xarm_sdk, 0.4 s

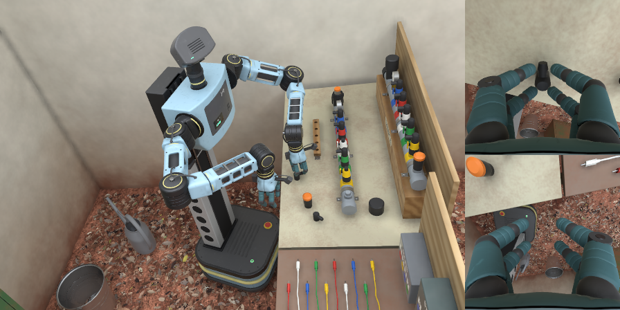R 406 -253 216, 0 0 -100, 12 -99 0, 35, tips 18 -25 131, 19 26 131, -19 25 131, -19 -25 131. L 398 58 47, 0 0 -100, 59 -80 0, 18, tips 18 18 129, 19 -16 129, -19 -15 129, -19 15 129. Base. Camera 902 -1130 1380, -42 61 -67, 89 40 -20
right.set_servo_cartesian([406.1, -252.8, 215.5, -179.9, 0.1, 6.8])
right.set_gripper_position(263)
right.move_thumb(18.2, -25.3, 130.9)
right.move_index(18.6, 25.5, 130.9)
right.move_middle(-18.6, 25.4, 130.9)
right.move_ring(-18.6, -25.3, 131.0)
left.set_servo_cartesian([398.1, 57.8, 46.7, -179.9, 0.0, 36.4])
left.set_gripper_position(137)
left.move_thumb(18.2, 17.8, 129.5)
left.move_index(18.6, -16.3, 128.9)
left.move_middle(-18.6, -14.9, 128.8)
left.move_ring(-18.6, 15.2, 128.9)
base.move(0.0, 0.0, 0.0)

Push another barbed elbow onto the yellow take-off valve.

right.set_servo_cartesian([406.0, -252.9, 215.5, -180.0, 0.1, 6.8])
right.move_thumb(18.3, -25.6, 130.9)
right.move_index(18.6, 25.9, 130.9)
right.move_middle(-18.6, 25.0, 130.9)
right.move_ring(-18.6, -25.1, 131.0)
left.set_servo_cartesian([398.1, 57.8, 32.4, -179.9, -0.1, 36.4])
left.set_gripper_position(229)
left.move_thumb(18.2, 23.1, 131.3)
left.move_index(18.6, -23.1, 131.4)
left.move_middle(-18.6, -23.0, 131.4)
left.move_ring(-18.6, 23.2, 131.3)
